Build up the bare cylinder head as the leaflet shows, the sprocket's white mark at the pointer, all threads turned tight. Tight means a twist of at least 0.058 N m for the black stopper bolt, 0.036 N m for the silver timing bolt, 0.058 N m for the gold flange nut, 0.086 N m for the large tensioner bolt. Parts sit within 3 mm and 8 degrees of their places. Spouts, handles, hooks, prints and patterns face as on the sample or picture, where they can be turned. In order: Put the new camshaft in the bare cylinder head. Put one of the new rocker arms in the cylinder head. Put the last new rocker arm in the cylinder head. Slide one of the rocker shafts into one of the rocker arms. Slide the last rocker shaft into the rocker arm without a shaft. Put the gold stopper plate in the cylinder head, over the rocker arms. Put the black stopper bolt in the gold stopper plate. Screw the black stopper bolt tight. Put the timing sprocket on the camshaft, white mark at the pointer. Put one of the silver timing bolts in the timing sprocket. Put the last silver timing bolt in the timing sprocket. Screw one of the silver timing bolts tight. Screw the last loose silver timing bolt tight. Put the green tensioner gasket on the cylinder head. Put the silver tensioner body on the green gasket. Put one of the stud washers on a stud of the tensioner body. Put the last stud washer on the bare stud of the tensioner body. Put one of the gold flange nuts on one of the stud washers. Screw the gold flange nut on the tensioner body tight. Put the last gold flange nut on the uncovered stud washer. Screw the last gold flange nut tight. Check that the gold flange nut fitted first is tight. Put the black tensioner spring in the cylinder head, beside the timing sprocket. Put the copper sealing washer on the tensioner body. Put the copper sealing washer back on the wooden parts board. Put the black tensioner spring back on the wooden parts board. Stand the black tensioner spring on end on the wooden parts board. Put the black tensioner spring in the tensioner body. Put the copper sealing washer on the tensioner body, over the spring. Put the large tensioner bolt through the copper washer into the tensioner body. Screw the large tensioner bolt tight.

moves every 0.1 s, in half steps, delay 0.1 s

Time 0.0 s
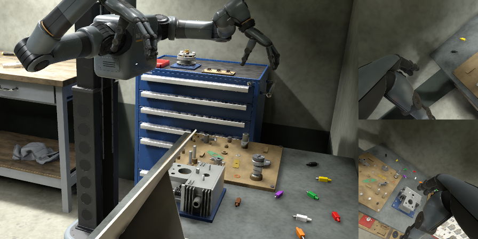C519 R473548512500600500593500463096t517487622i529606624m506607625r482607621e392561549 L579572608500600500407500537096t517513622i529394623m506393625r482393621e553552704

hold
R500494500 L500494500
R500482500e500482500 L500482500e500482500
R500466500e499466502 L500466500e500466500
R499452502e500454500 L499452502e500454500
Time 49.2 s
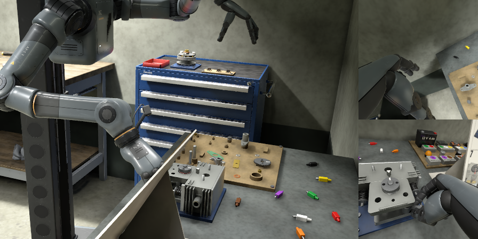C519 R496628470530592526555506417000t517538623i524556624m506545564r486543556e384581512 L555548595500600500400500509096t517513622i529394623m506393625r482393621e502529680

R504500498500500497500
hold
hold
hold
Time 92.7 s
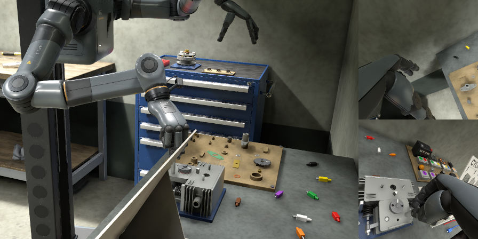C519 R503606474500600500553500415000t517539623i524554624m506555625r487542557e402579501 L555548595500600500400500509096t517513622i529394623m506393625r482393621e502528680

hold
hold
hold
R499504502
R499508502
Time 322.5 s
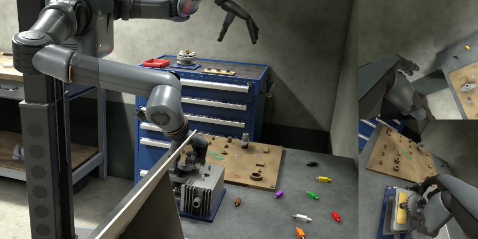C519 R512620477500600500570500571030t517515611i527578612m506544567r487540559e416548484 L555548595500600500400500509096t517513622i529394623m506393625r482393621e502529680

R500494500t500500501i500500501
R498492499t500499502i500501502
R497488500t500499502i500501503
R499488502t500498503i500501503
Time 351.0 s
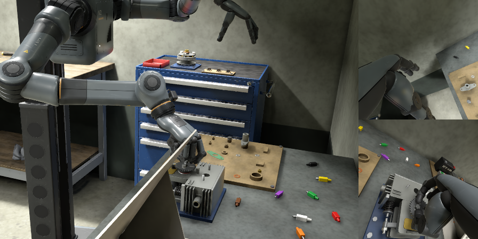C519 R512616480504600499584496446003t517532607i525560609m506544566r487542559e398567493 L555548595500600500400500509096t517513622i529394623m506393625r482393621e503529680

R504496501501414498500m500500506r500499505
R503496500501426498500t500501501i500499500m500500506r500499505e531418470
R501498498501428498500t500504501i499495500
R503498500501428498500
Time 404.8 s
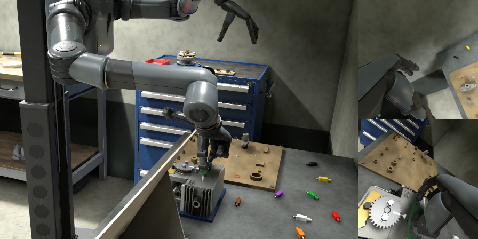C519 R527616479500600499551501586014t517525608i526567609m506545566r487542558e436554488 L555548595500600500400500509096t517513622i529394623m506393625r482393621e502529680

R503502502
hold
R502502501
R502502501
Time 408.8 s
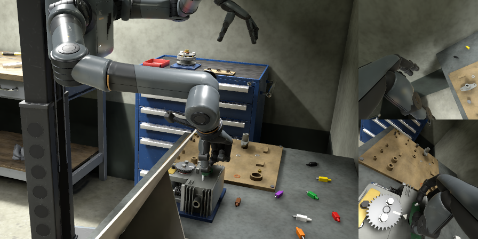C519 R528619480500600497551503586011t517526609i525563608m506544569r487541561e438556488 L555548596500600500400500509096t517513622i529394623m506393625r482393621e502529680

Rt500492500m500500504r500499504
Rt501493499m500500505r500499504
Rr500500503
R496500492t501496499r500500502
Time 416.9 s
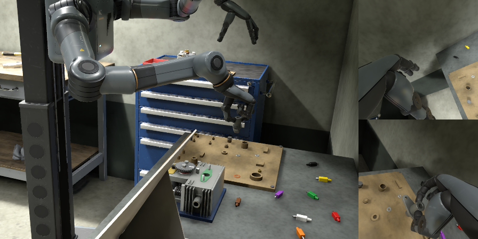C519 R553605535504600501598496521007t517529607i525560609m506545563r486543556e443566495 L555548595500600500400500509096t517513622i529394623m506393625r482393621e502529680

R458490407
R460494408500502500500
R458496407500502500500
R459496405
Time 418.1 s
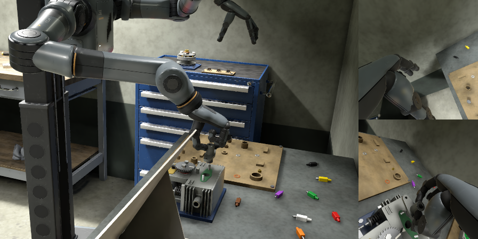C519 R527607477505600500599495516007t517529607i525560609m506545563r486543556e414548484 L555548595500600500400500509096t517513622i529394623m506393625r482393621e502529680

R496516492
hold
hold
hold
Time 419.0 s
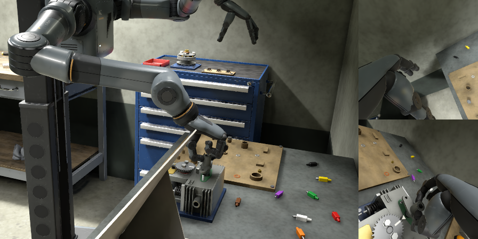C519 R526611473505600500599496515007t517529607i525560609m506545563r486543556e413550484 L555548595500600500400500509096t517513622i529394623m506393625r482393621e502529680

R499504502
R499504502
R500504500
hold
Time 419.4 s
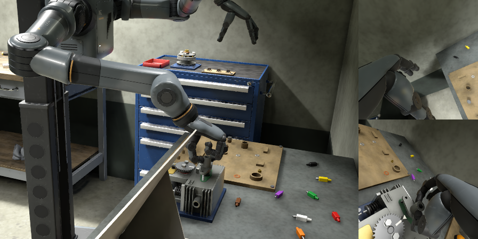C519 R526612473505600499599495515007t517529607i525560609m506545563r486543556e413550484 L555548595500600500400500509096t517513622i529394623m506393625r482393621e502529680

R502502501
hold
R500502500
hold
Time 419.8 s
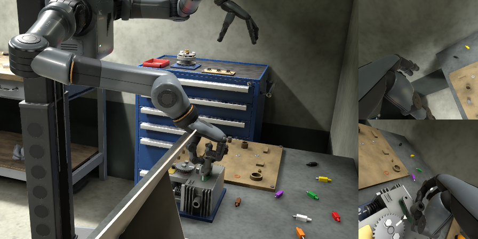C519 R526613473505600499599495515007t517529607i525560609m506545563r486543556e413550484 L555548595500600500400500509096t517513622i529394623m506393625r482393621e502529680

R500502500
R500504500
R500508500
R500512500e503498500
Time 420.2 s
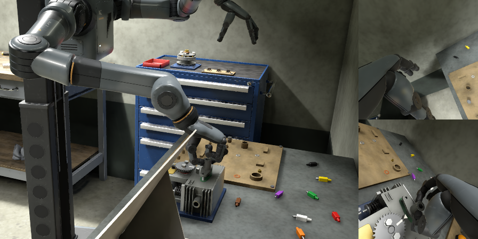C519 R526614473505600499599495515007t517529607i525560609m506545563r486543556e414551484 L555548595500600500400500509096t517513622i529394623m506393625r482393621e502529680

R500512500
R500508500
R499504502
hold
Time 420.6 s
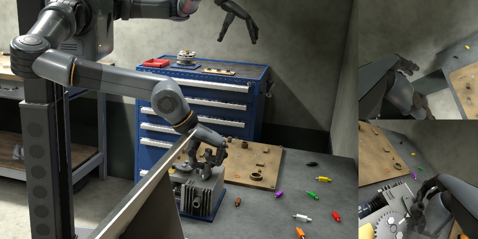C519 R526616473505600499599495515007t517529607i525560609m506545563r486543556e414551484 L555548595500600500400500509096t517513622i529394623m506393625r482393621e502529680

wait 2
Rt502505498i500494497
Rt499500500i500499500
Rt500499500i500501500
Rt500498500i500502500
Rt500497500i500502499
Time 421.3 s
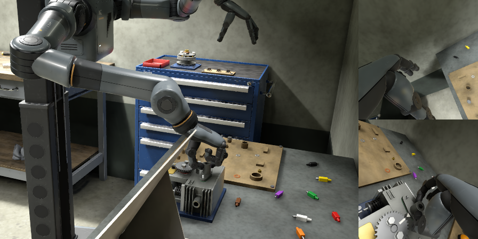C519 R526616473505600499599495515008t516528608i525561610m506545563r486543556e414551484 L555548595500600500400500509096t517513622i529394623m506393625r482393621e502529680

Rt500497500i500502499
Rt501494500i501507499m500499504r500498504
Rt501497500m500500506r500499505
Rt501499500m500500506r500499505
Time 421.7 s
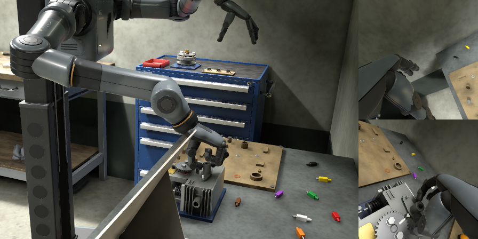C519 R526616473505600499599495515014t516524608i526565609m506544564r486543557e414551484 L555548595500600500400500509096t517513622i529394623m506393625r482393621e502529680

Rm500500506r500499505
R500496500m500500505r500499505
R500488500m500500504r500499504
R500478500
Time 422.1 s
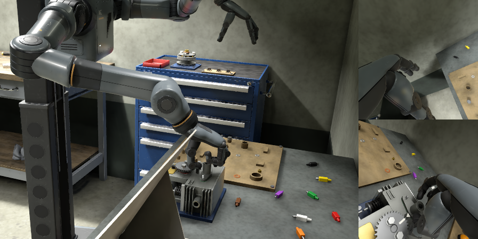C519 R526616473505600499599495515017t517523608i526569609m506544572r487541564e414551484 L555548595500600500400500509096t517513622i529394623m506393625r482393621e502529680

R499472502
R499476502r500500501
hold
R500498500
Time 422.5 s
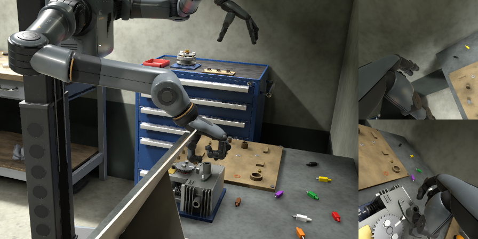C519 R526611473505600499599495515017t517523608i526569609m506544574r487540566e413549484 L555548595500600500400500509096t517513622i529394623m506393625r482393621e502529680

hold
hold
R501492506499502502500
R504484512499506502500t500503500i500498500
R512480531500514500500t500505500i500496500
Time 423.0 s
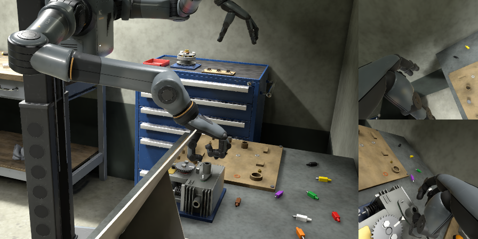C519 R526610473504600499599496514017t517523608i526569609m506544574r487540567e413548484 L555548595500600500400500509096t517513622i529394623m506393625r482393621e502529680

R522480552502522501500i500496500
R530484572502528501500i500496500
R535494586502532501500t500502500
R537502593502534501500t500498500i500499500
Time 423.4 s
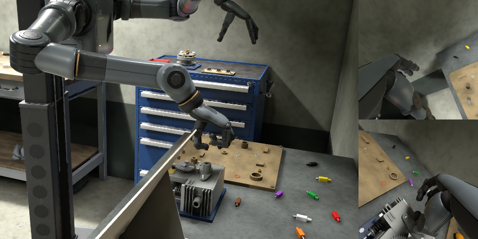C519 R530606483503600499600497499010t517528608i526565609m506544574r487540567e415549484 L555548595500600500400500509096t517513622i529394623m506393625r482393621e502529680

R540504592500534500500t500501499i500497499m500500499r500500499
R539504591500534500500t500499500i500500501m500500501r500499500
R539508591502536501500t501503499i500497499m500500499r500500499
R539510591502536501500t500501501i500501501m500500501r500500501
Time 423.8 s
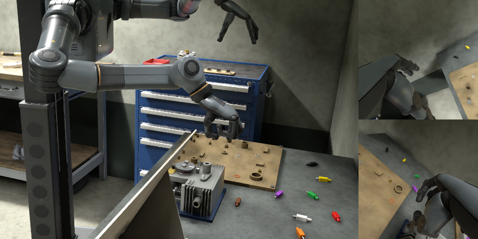C519 R538607503502600498597498475009t517528607i525563608m506544574r487540566e425561488 L555548595500600500400500509096t517513622i529394623m506393625r482393621e502529680

R537514590500534500500t500501500
R537520590500534500500
R536526587502534501500
R536532584502534501500
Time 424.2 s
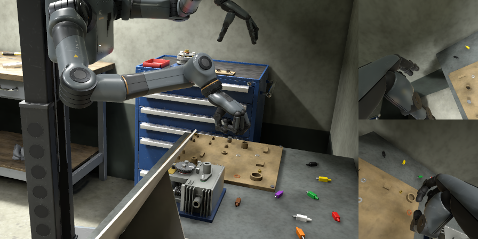C519 R546610522501600499587498450008t518529607i525563609m506544575r487540567e441573499 L555548595500600500400500509096t517513622i529394623m506393625r482393621e502529680

R533540582500534500500e570530571
R531552574500534500500e560524572
R527562563502534501500e549522573
R518570547502530501500e534520566
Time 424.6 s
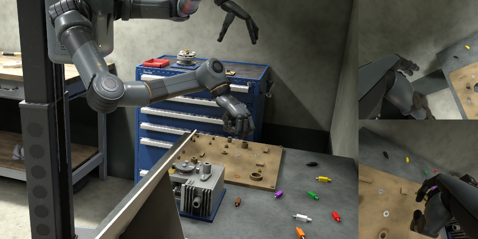C519 R554619539500600499571499430008t518529607i525563609m506544575r487540567e455580514 L555548596500600500400500509096t517513622i529394623m506393625r482393621e502529680

R512568531500526500500 L500500500
R507550515501516498500
R501530506501508498500
R499514502
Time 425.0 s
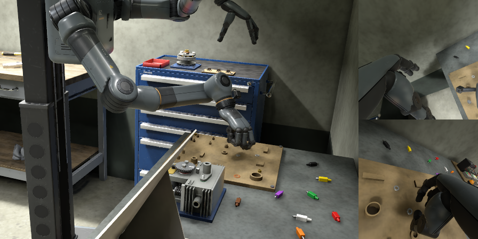C519 R557632547500600500557500418008t518529607i525563609m506544575r487540567e461584526 L555548596500600500400500509096t517513622i529394623m506393625r482393621e502529680

hold
R500500500
hold
hold
R498504499
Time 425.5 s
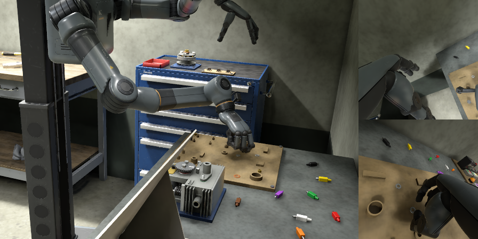C519 R557634547500600500556500417008t518529607i525563609m506544575r487540567e461584527 L555548596500600500400500509096t517513622i529394623m506393625r482393621e502529680

R498508499
R500516500
R500522500
R500520500
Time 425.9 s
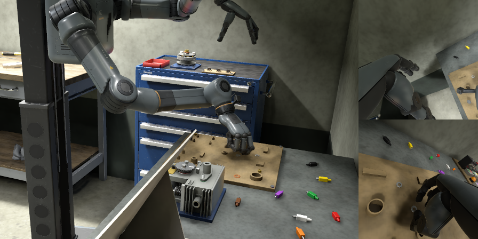C519 R557636547500600500556500417008t518529607i525563609m506544575r487540567e461584527 L555548595500600500400500509096t517513622i529394623m506393625r482393621e502529680

R500512500
hold
hold
Rt500502500i500497500
Rt500504500i500495500
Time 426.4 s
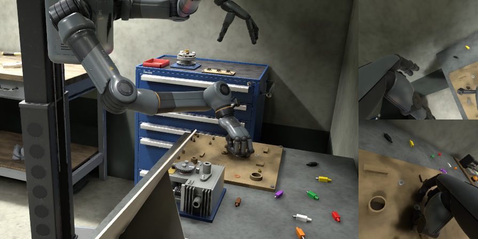C519 R557639547500600500556500417008t518529607i525563609m506544575r487540567e461585528 L555548595500600500400500509096t517513622i529394623m506393625r482393621e502529680

Ri500495500
Rt500503500i500495500
Rt500502500i500495500
Rt500498500i500499500r500500499
Rt500501499i500497498m500500499r500500498
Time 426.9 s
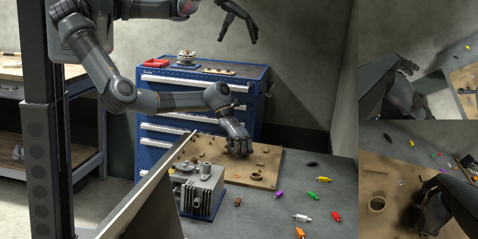C519 R557638547500600500556500417002t518533608i525558609m506544575r487540567e461585528 L555548595500600500400500509096t517513622i529394623m506393625r482393621e502529680

Rt501505497i500495496m500500497r500500497
Rt501507497i500494496r500500497
R500498500m500500497r500500497
R500494500t501508497i499493497m500500497r500500497
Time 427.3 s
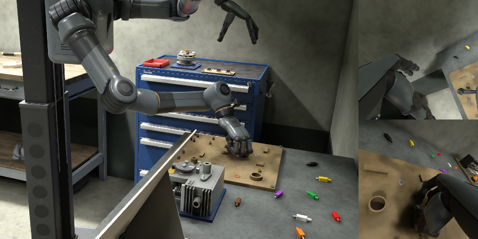C519 R557639547500600500556500417002t517532607i525557609m506544573r487540564e461585528 L555548596500600500400500509096t517513622i529394623m506393625r482393621e502529680

R500486500m500500497r500500497
R500480500m500500497r500500497
R500482500
R500484500i499492496m500500497r500501497
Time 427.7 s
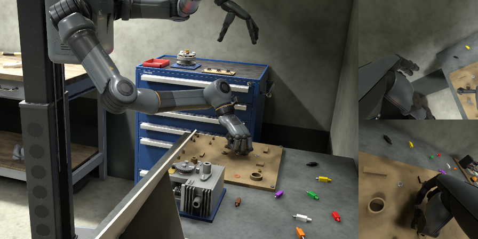C519 R557636547500600500556500417002t517532607i525557609m506544569r487540560e461585528 L555548595500600500400500509096t517513622i529394623m506393625r482393621e502529680

hold
Rm500500497r500501498
hold
Rm500501498r500501499
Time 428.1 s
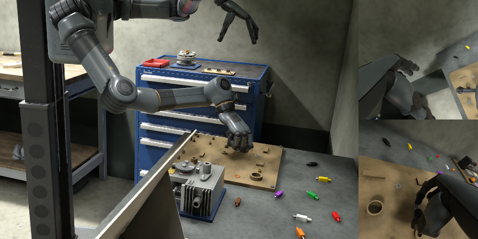C519 R557634547500600500556500417002t517532608i525557610m506544565r487542557e461584527 L555548595500600500400500509096t517513622i529394623m506393625r482393621e502529680

R499498502
R498488499
R497476493499498502500
R491454481499496502500e497488473
R486436468497496500500
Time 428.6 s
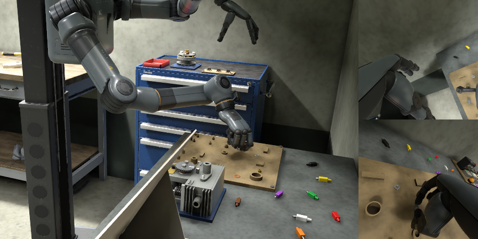C519 R557632547500600500556500417002t517532608i525557610m506545564r486542557e461584526 L555548596500600500400500509096t517513622i529394623m506393625r482393621e502529680

R477434449496496502500
R470442435496494502500
R465452421496494502500
R463464417495494504500
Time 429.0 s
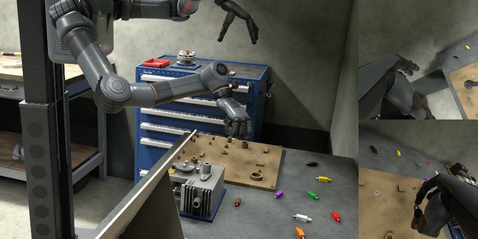C519 R552619536499600497559498420002t517532608i525557610m506545564r486542557e457581517 L555548596500600500400500509096t517513622i529394623m506393625r482393621e502529680

R462474415495496504500e453480442
R462480412496496502500e447476443
R461484409496494502500e442476447
R460488411496494502500e442476454
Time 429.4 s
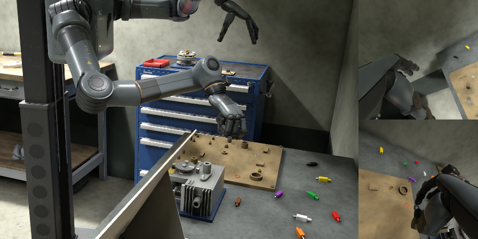C519 R544612518497600494562497422002t517532608i525557610m506545564r486542557e446577505 L555548595500600500400500509096t517513622i529394623m506393625r482393621e502529680

R459492410496496502500e440474457
R459494410496496502500
R460498411494494501500
R462504415494494501500
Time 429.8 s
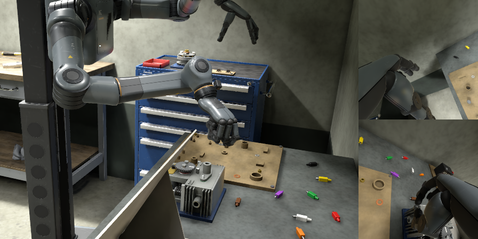C519 R535610498496600491566496425002t517532608i525557610m506545564r486542557e433572496 L555548595500600500400500509096t517513622i529394623m506393625r482393621e502529680

R468514428496496502500
R475522445496498502500
R486522468
R495518487
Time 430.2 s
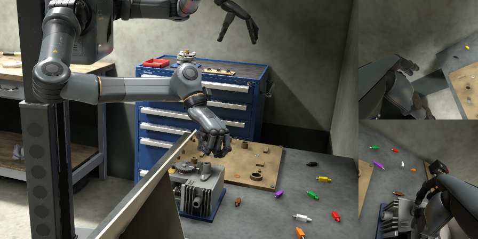C519 R528613483496599488568494427002t517532608i525557610m506545564r486542557e423568491 L555548595500600500400500509096t517513622i529394623m506393625r482393621e502529680

R500510497500500500500
R500504500
hold
hold
R499500502
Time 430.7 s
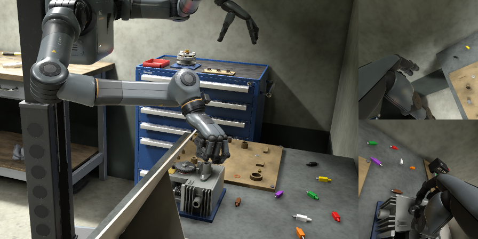C519 R527616481496599488568494427002t517532608i525557610m506545564r486542557e422568491 L555548595500600500400500509096t517513622i529394623m506393625r482393621e502529680

R499502502
R499504502
R499504502
R500504500
hold
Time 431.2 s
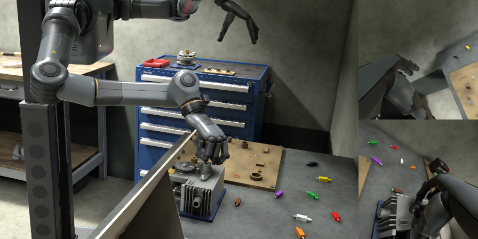C519 R527616481495599488568494427002t517532608i525557610m506545564r486542557e422568492 L555548595500600500400500509096t517513622i529394623m506393625r482393621e502529680

R501502498500498497500
hold
R500502497500500500500
R500502497
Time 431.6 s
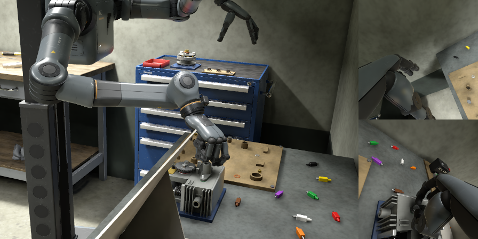C519 R527617481497599487569493428002t517532608i525557610m506545564r486542557e421568492 L555548595500600500400500509096t517513622i529394623m506393625r482393621e502529680

R498504499
R500504500
R500504500
R499504502
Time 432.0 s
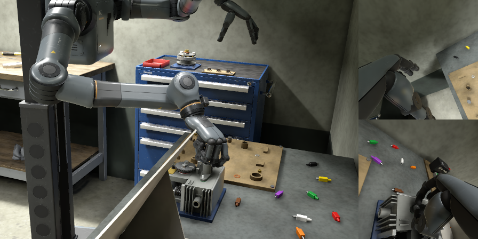C519 R527618480496599488569494428002t517532608i525557610m506545564r486542557e421569492 L555548595500600500400500509096t517513622i529394623m506393625r482393621e502529680

R499506502i499492494
R500506500
R500504500
hold
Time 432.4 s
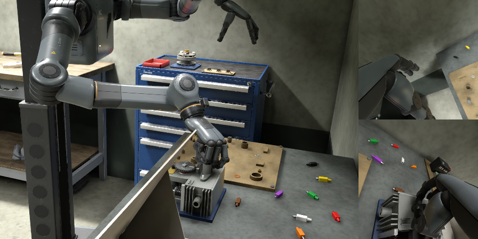C519 R527619480496599487569493428002t517532608i525557609m506545564r486542557e421569492 L555548595500600500400500509096t517513622i529394623m506393625r482393621e502529680

hold
hold
hold
Rt501506498i499494497
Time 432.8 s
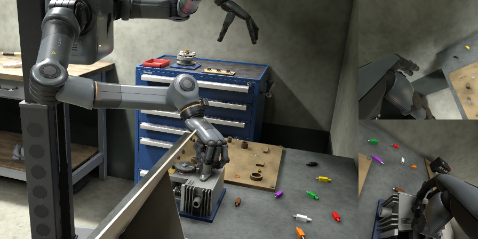C519 R527619480496599487569493428003t517532608i525557609m506545564r486542557e421569492 L555548595500600500400500509096t517513622i529394623m506393625r482393621e502529680

Rt501502499i500498499
Rt500499500i500501500
Rt500498500
Rt500497500i500502500
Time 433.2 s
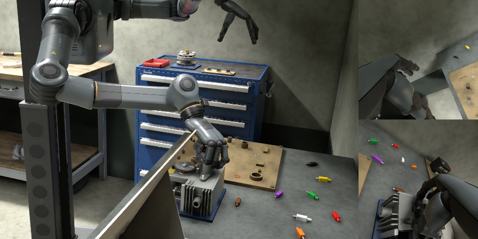C519 R527619480496599488569494428003t517532608i525557609m506545564r486542557e421569492 L555548595500600500400500509096t517513622i529394623m506393625r482393621e502529680

Rt500497500i500503500
Rt500496500i501506500m500500502r500499502
Rt500499500r500499505
Rm500499506r500498506
